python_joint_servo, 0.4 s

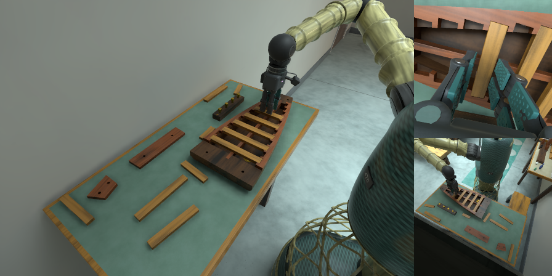R joints 147 73 38 139 -77 -82 -100, 474 -326 81, 0 0 -100, 38 93 0, 30. Torso joints 474. Base. Camera 492 467 587, 22 -71 -67, -96 -29 0
arm.servo_j([2.562, 1.270, 0.667, 2.419, -1.349, -1.425, -1.747])
arm.gripper.move(0.030)
torso.move(0.474)
base.move(0.000, 0.000, 0.000)

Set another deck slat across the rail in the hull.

arm.servo_j([2.591, 1.331, 0.639, 2.264, -1.365, -1.496, -1.543])
arm.gripper.move(0.042)
